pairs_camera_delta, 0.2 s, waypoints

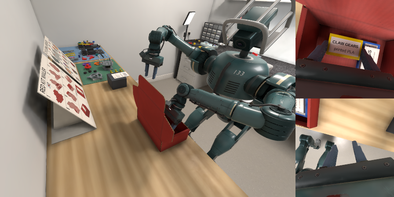R 14 -136 802, -13 82 55, -85 -38 36, 40. L 66 139 655, -48 83 30, -49 -53 69, 84. Base. Camera 535, 5 -81 -59

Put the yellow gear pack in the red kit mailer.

R: position x=+0 y=+0 z=+1 | L: position x=+0 y=+18 z=+14 rotation rx=+0.1 ry=+0.1 rz=+0.1 grip=-10 | base forward=+0 left=+0 turn_left=+0.0
